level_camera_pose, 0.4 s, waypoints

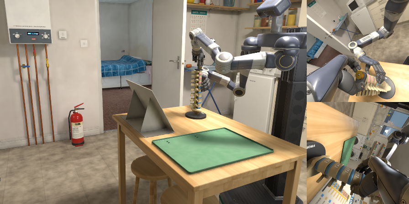R 323 340 1719, -70 38 -61, 66 0 -75, 41, tips 15 18 124, 21 73 125, 4 74 125, -13 73 122, -27 72 109. L 314 183 1713, 0 100 -1, -33 -1 -94, 38, tips 15 -20 124, 23 -73 126, 6 -73 125, -10 -41 65, -22 -39 58. Base. Camera 1275, 0 25 97, 100 -1 0
R581585680430538439566500425041t500500500i500500500m500500500r500500500l500500500 L579546678500600499467499406038t500500500i500500500m500500500r500500500l500500500 B500500500

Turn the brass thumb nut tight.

R581585680430537439566500425027t501529492i500485497m500492498r500496499l500498500 L579546678500600500542500409038i501500500m500499500r500501501l500500502
